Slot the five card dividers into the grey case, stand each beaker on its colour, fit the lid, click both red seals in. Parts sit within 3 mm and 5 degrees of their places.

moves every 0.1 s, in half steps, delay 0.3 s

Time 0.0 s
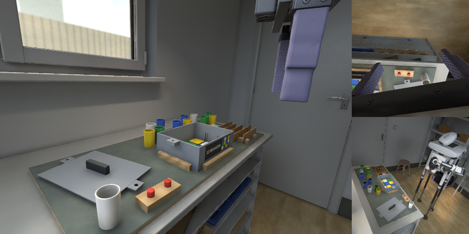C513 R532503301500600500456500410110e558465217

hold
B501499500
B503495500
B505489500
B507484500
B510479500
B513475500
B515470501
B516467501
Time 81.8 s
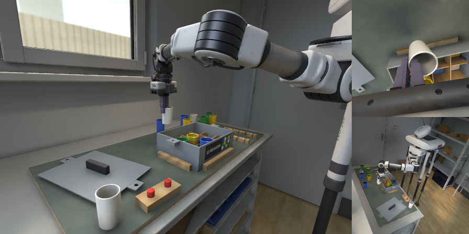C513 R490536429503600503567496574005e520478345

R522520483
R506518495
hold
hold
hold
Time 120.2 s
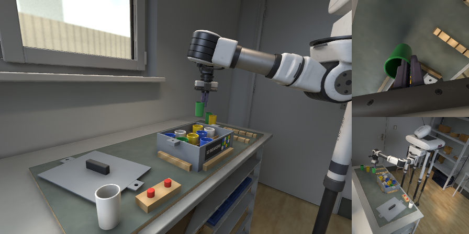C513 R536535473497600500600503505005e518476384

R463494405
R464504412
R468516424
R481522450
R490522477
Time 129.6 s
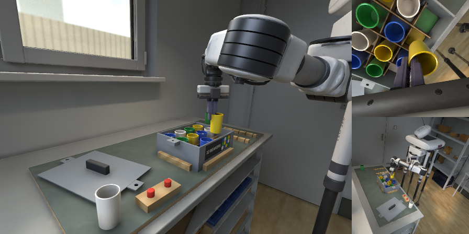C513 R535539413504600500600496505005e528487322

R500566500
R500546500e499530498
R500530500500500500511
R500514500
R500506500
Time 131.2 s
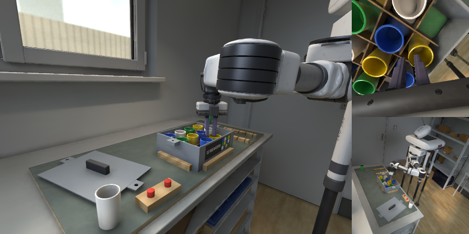C513 R535551413504600500600495506016e527495322

R435494419500470503500e554504434
R432508413498470501500e554512440
R431510411498470501500e552512447
R432512413497468503500e549508452
R431512414497468503500e541506465
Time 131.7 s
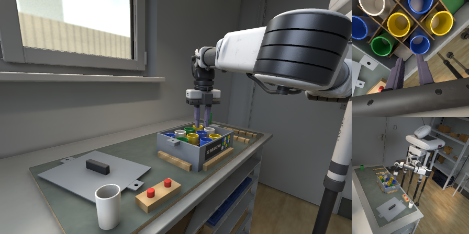C513 R522542396503600501596497526024e538489309

R431510414497470503500e536504471
R432510413498470504500e535508473
R434510415498468504500
R434510415497468503500
R431512414498470501500
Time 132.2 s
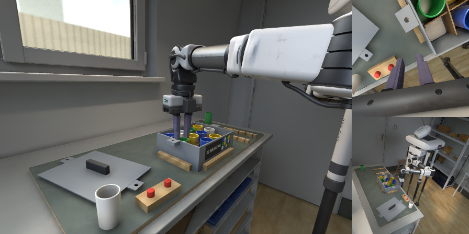C513 R503545372501600500585499553024e550492297

R431510414497470503500
R434510415497470503500
R435510416497470503500
R436512420497470503500
R443514428497474503500
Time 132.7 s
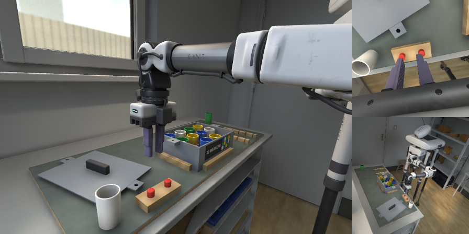C513 R484548349500600499566501575024e555493293

R458512449498482501500
R474510470498488501500
R488506486
hold
hold
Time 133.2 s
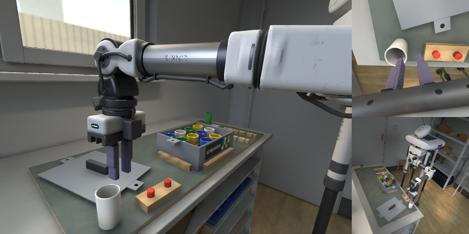C513 R470551331499600497547503588024e553494295

hold
R497510500
R496520498
R497534500
R499540498
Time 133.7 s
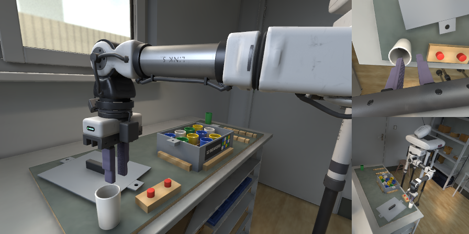C513 R469551330499600496546504589024e552494295

R500536500
R500526500501500502476
R500514500
hold
R500500500
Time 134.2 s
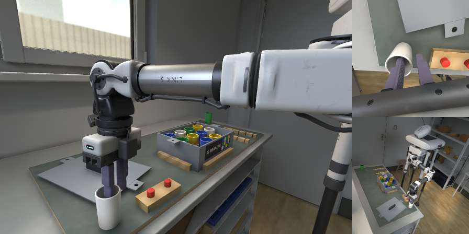C513 R468560329499600497546504589024e552498295

hold
hold
hold
hold
hold
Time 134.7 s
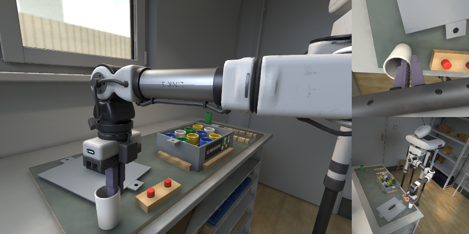C513 R468561329498600497546503589005e552499295

R500486500
R501470502e499490498
R505442506e500478500
R510422515500496500500
R526418533500492500500
R543428555500488500500
R554448572499484498500
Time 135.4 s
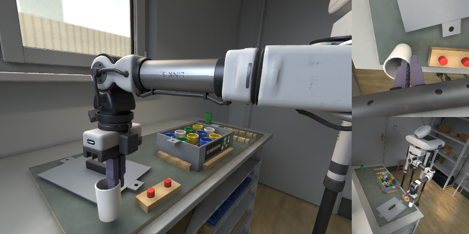C513 R469555330498600497546503589005e553496295

R561468579499480498500
R563482585500480500500
R566488585502480499500
R568490587502480499500e491496505
R565490587500480500500
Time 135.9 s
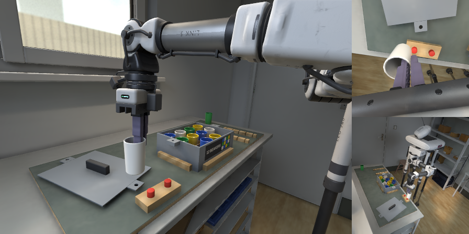C513 R480538345499600496534504594005e554487294

R565490587500480500500
R566490588502480499500
R565490587502480499500
R565494587502480499500
R562500581500482500500
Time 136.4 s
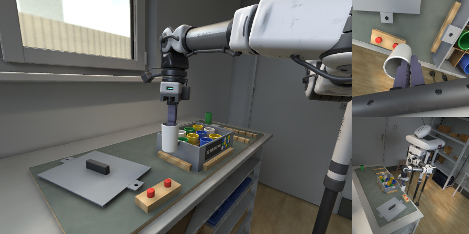C513 R499535368499600496516504599005e551483297

R554504572500484500500
R539510551502488499500
R521514527502492499500
R508510512
hold
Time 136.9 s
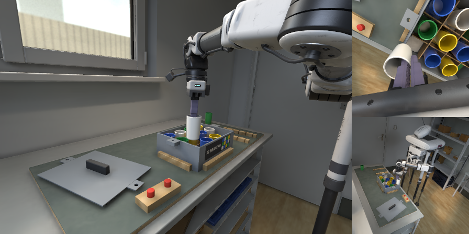C513 R516534390500600496499504600005e542478306

R500500500
hold
hold
hold
R498514501
R498534501
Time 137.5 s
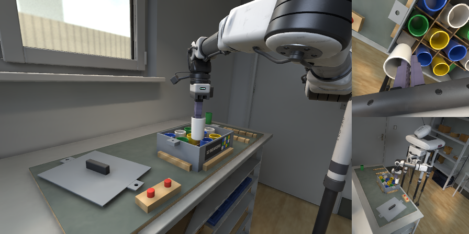C513 R519536394501600496495504600005e540478308

R498562501
R498584501
R501582502e490546501
R501566502
R500546500
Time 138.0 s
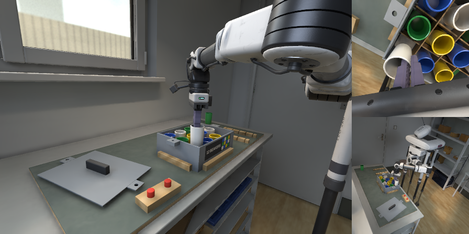C513 R518546394501600496495504600005e539481308

R500530500498500501511
R500514500
R500504500
hold
hold
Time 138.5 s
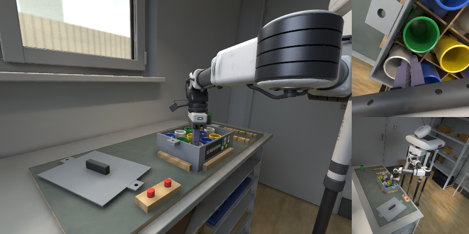C513 R518560394501600496495504600005e537490309

hold
hold
R500500500
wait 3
R500486500
R500468500
R501442502
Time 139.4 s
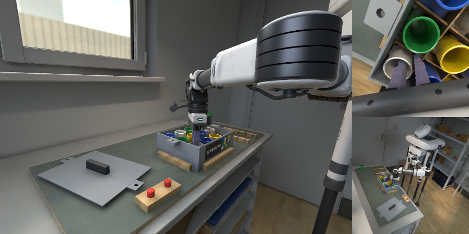C513 R518561394501600496495504600016e537490309

R504422510500502500508
R510422536502504499500
R517438565502506499500
R524468588502510499500
R527492601503512500500
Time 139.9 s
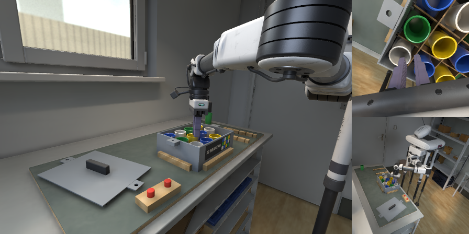C513 R519547396500600496496504600017e538484309

R528504605503512500500e445504595
R528508605503512500500e450506601
R529508607503512500500e457504603
R529508607503510500500e464506608
R530508604503510500500
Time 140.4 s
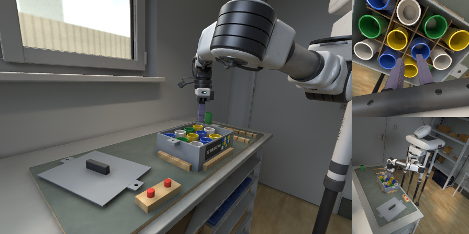C513 R526541421501600498506502600024e525479329

R530508604503512500500
R528508605503512500500
R529508607503512500500
R531508606503512500500
R530506604503512500500
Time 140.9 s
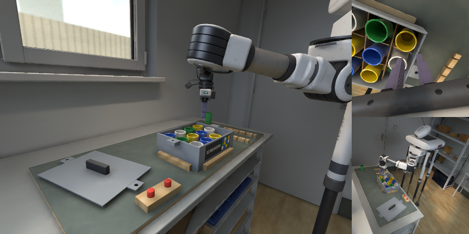C513 R534544450500600499516501599024e517481359

R528506605503512500500
R528508605503512500500
R528508605503510500500
R528506605503510500500
R530506604503512500500
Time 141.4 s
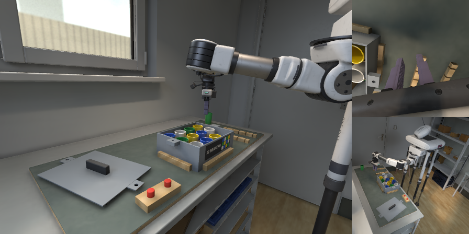C513 R542546479501600501528499596024e518482388

R530508604503512500500
R528508605503512500500
R527508604503512500500
R526510597504510499500
R524510588504510499500
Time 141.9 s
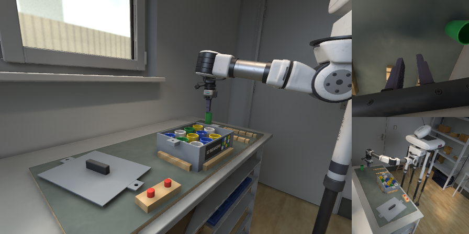C513 R551548507501600502537498593024e528486415

R515510563503508500500
R507510539
R500506518
hold
hold
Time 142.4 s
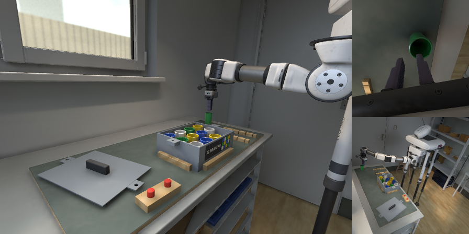C513 R557551529502600503545496589024e546490437

hold
hold
hold
R496508498
R493520498
R492536499
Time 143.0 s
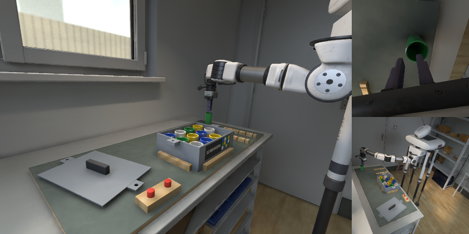C513 R557551531502600504545496589024e548491438

R496544501
R498538501
R500526500500502500476
R500514500
R500506500
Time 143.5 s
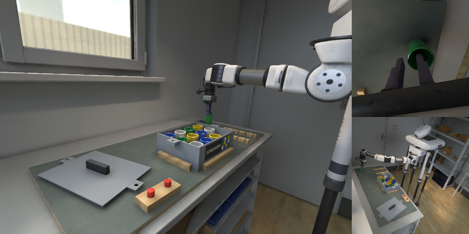C513 R556559531502600504545496589024e547494438

R500502500
hold
hold
hold
hold
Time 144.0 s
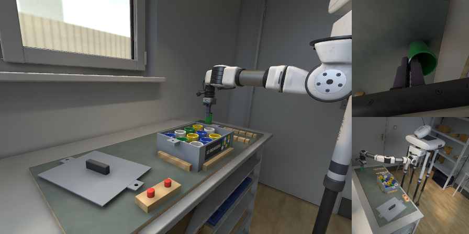C513 R555561531502600504546495589005e547496438

R500486500
R500470497
R499442493500502500500
R497420481500504500500
R496418456500512500500
R494430429500520500500e441466435
R492452409499526498500
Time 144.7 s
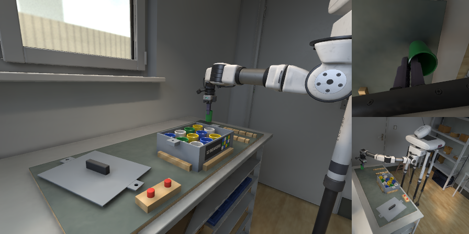C513 R555555530502600504547496588005e547493438

R492470396499530498500
R491482392499530498500
R491490392499530498500
R492494390499532498500
R492494390497532500500
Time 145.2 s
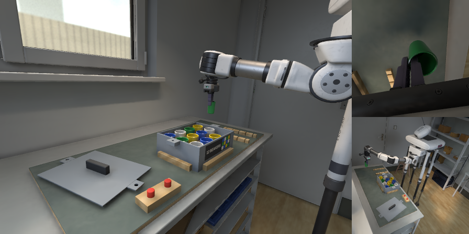C513 R554539511503600504563495578005e532484420

R491492389499532498500
R489492390499532498500
R491492392499530498500
R492492390500530500500e484510400
R492492390500532500500
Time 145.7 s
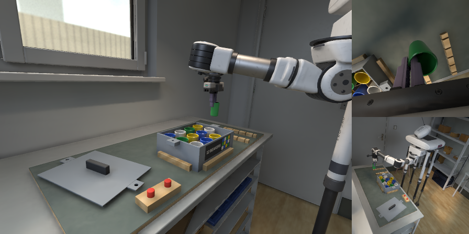C513 R551536481504600503582495557005e519482394

R489494390499532498500
R489494390497532500500
R492496390499530498500
R492502396499528498500
R491508407499526498500
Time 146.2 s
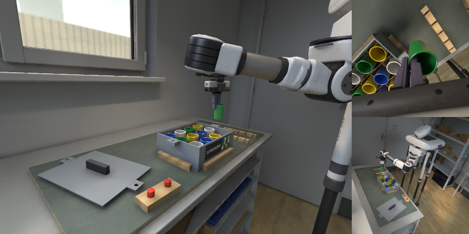C513 R548534451504600502595496531005e516484365

R495512436499520498500
R498516464500512500500
R498512486
hold
hold
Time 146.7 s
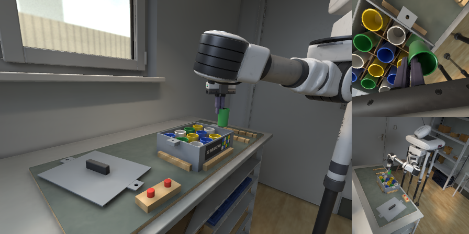C513 R546535426505600501600495507005e520488339

hold
R501514502
R503534503e497524503
R503562500
R501582502
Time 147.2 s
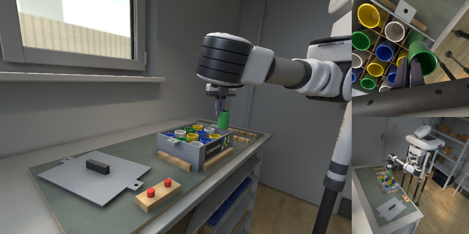C513 R546537425504600501600496505005e520489337

R500580500
R500566500500500500500
R502546499
R500528500500500500511
R500514500
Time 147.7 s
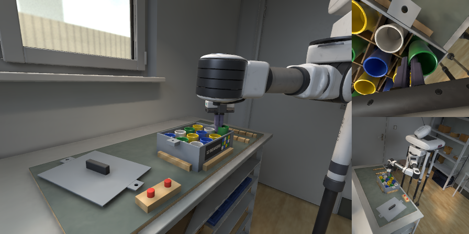C513 R546555425505600500600495505005e520498337

R500506500
hold
hold
hold
hold
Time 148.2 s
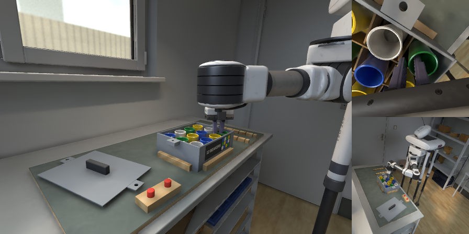C513 R546561425505600500600495505016e520502337

hold
R500486500
R500468500
R497440500
R490420495500498500524
R466424482500490500500e512468477
R441442469500482500500e519484457
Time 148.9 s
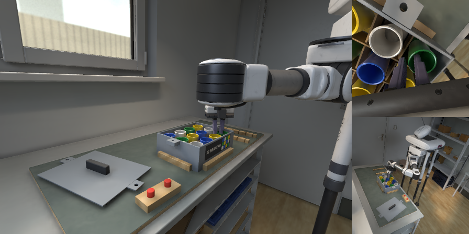C513 R546558425505600500600495505016e520500337

R419472459500476500500
R407498451498474501500
R402512448498472501500
R400512449498472501500
R403512449498472501500
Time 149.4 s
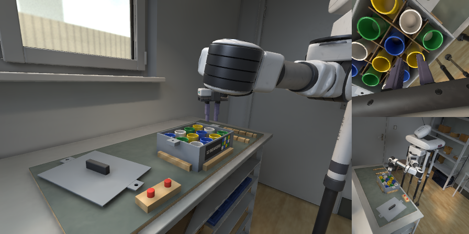C513 R534541419504600501599496516032e524493329

R403512449500472503500
R403512449500472503500
R403514449498472501500
R404514451498472501500e505508493
R404512451500472503500e500510500
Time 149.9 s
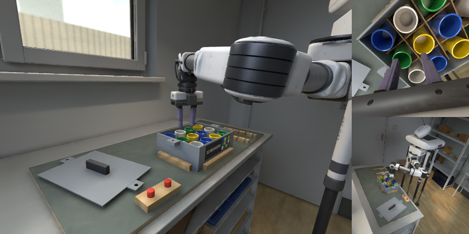C513 R508544406503600502591496542040e530495318

R403510449500474503500
R403510449497474503500
R403514452498472501500
R403514452500472503500
R401514451500472503500
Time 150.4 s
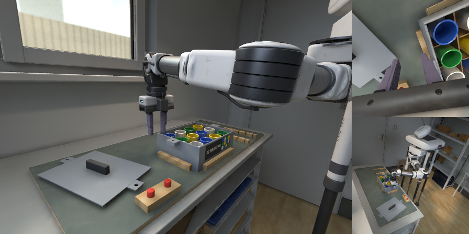C513 R481548392502600502577497564040e531496316

R403514452498472501500
R411518455498474501500
R421520460497478503500
R441518472498484504500
R464514486500490503500
